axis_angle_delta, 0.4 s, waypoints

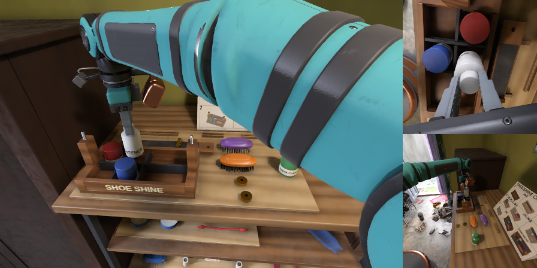R 458 728 956, 0 0 -100, 79 62 0, 27. Camera 98 366 1245, 77 32 -55, 38 -92 -1

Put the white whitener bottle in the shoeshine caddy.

position: 0.1 0.0 -2.9; gripper: 0.0
